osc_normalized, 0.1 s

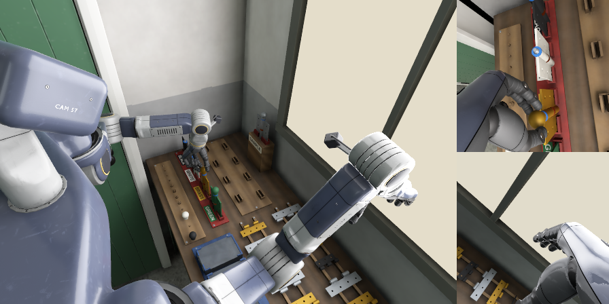R 581 -198 1258, 0 0 -100, 100 0 0, 96, tips 15 -12 123, 21 106 124, 4 106 125, -13 107 122, -28 104 102. L 455 357 990, 14 -38 -91, 31 -86 40, 24, tips 15 -27 124, 23 -65 126, 6 -66 125, -10 -40 66, -21 -39 60. Base. Camera 111 -338 1749, 42 63 -66, 83 -55 0

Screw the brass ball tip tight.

[0.000, 0.000, 0.000, 0.000, 0.000, 0.000, -1.00, 0.000, 0.000, 0.000, 0.000, 0.000, 0.000, 0.000, 0.000, 0.000, 0.000, 0.000, 0.000, 0.000, 0.000, 0.000, 0.004, 0.000, 0.005, 0.006, 0.002, 0.020, 0.61, -0.001, 0.029, 0.001, 0.000, 0.009, 0.000, 0.000, 0.006, 0.000, 0.000, 0.000, 0.000, 0.000, 0.000, 0.000, 0.000, 0.000, 0.000]
